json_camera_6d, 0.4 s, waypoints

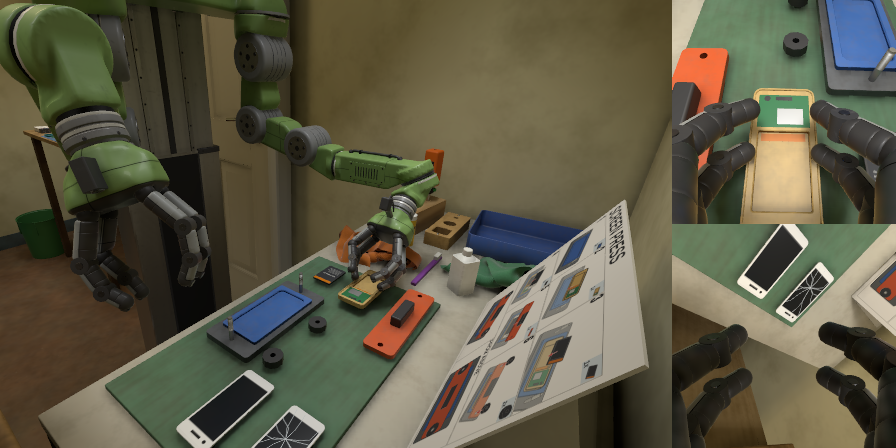R -189 61 385, 35 93 12, 93 -36 4, 49, tips 18 -33 146, 18 32 147, -18 32 147, -18 -33 147. L 61 100 702, -48 80 -35, -82 -26 52, 34, tips 18 25 146, 18 -25 146, -18 -30 147, -18 29 147. Base. Camera 430, 4 -92 -40
{"right": {"position": [-0.189, 0.061, 0.385], "rotation": [-0.085, -0.100, 0.991, 0.932, -0.361, 0.043], "gripper": 0.049, "thumb": [0.018, -0.033, 0.146], "index": [0.018, 0.032, 0.147], "middle": [-0.018, 0.032, 0.147], "ring": [-0.018, -0.033, 0.147]}, "left": {"position": [0.061, 0.100, 0.702], "rotation": [-0.323, -0.534, -0.782, -0.815, -0.263, 0.516], "gripper": 0.034, "thumb": [0.018, 0.025, 0.146], "index": [0.018, -0.025, 0.146], "middle": [-0.018, -0.030, 0.147], "ring": [-0.018, 0.029, 0.147]}, "base": [0.000, 0.000, 0.000]}

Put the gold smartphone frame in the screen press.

{"right": {"position": [-0.189, 0.061, 0.385], "rotation": [-0.085, -0.101, 0.991, 0.932, -0.361, 0.043], "gripper": 0.050, "thumb": [0.018, -0.033, 0.146], "index": [0.018, 0.033, 0.147], "middle": [-0.018, 0.033, 0.147], "ring": [-0.018, -0.033, 0.147]}, "left": {"position": [0.052, 0.064, 0.681], "rotation": [-0.323, -0.535, -0.781, -0.815, -0.264, 0.517], "gripper": 0.035, "thumb": [0.018, 0.026, 0.146], "index": [0.018, -0.026, 0.147], "middle": [-0.018, -0.019, 0.146], "ring": [-0.018, 0.020, 0.146]}, "base": [0.000, 0.000, 0.000]}
